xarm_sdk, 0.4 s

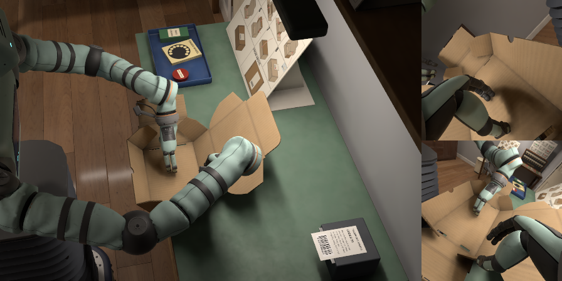R 553 -123 914, -29 -13 -95, 2 99 -14, 32, tips 13 18 104, 18 62 105, 4 62 105. L 469 49 814, 0 0 -100, -3 100 0, 51, tips 12 -7 104, 17 -70 105, 3 -71 105. Base. Camera 399 -1007 2095, 12 65 -75, 98 -19 -1
right.set_servo_cartesian([553.2, -122.6, 914.5, -171.6, -16.5, 176.2])
right.set_gripper_position(333)
right.move_thumb(12.9, 17.9, 104.1)
right.move_index(17.6, 61.8, 105.1)
right.move_middle(3.5, 62.4, 104.9)
left.set_servo_cartesian([468.5, 48.9, 814.3, -179.9, 0.3, -178.3])
left.set_gripper_position(542)
left.move_thumb(11.8, -6.8, 104.1)
left.move_index(17.1, -70.5, 104.8)
left.move_middle(3.3, -71.1, 104.6)
base.move(0.0, 0.0, 0.0)

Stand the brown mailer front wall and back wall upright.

right.set_servo_cartesian([557.2, -123.8, 897.6, -171.6, -16.9, 176.2])
right.set_gripper_position(348)
right.move_thumb(13.0, 16.7, 104.1)
right.move_index(17.6, 62.4, 105.1)
right.move_middle(3.5, 62.8, 105.1)
left.set_servo_cartesian([468.3, 49.9, 806.0, -180.0, 0.0, -178.3])
left.set_gripper_position(553)
left.move_thumb(12.6, -7.0, 104.4)
left.move_index(18.1, -71.6, 105.2)
left.move_middle(3.1, -71.9, 105.5)
base.move(-0.1, 0.1, 0.0)
